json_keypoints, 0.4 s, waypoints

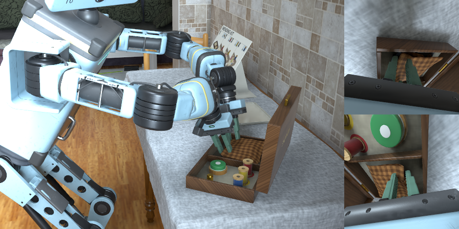R 570 -72 45, 37 12 -92, -89 33 -31, 20. L 603 19 46, 19 -35 -92, 89 -33 31, 20. Base. Camera 488 -1304 658, -7 93 -37, 100 7 -1
{"right": {"points": [525.8, -87.1, 155.0, 588.0, -78.9, 50.8, 552.6, -65.6, 38.3]}, "left": {"points": [579.9, 60.7, 156.3, 620.9, 12.5, 52.4, 585.4, 25.8, 39.8]}, "base": [0.0, 0.0, 0.000]}

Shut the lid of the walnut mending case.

{"right": {"points": [518.4, -83.9, 171.6, 577.2, -74.2, 65.5, 541.1, -60.6, 54.4]}, "left": {"points": [571.1, 62.2, 173.2, 609.4, 15.8, 67.4, 573.5, 29.4, 56.0]}, "base": [-0.1, 0.1, 0.000]}
